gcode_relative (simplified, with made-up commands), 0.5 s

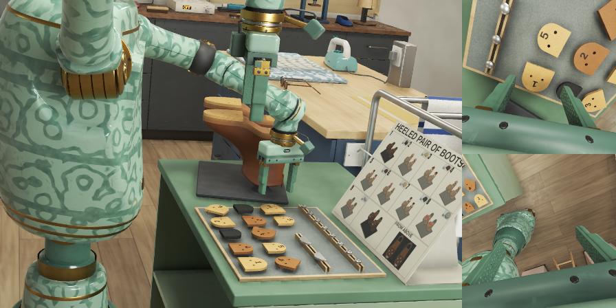R 319 -352 432, 0 0 -100, 0 -100 0, 110. L 486 272 83, -1 1 -100, -92 -39 1, 71. Base. Camera 160 -1557 702, 11 95 -28, 99 -8 10

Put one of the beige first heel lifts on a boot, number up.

T2 G91 G1 X0.8 Y3.4 Z-20.1 A0.1 B-0.1 C-7.1 S71.0
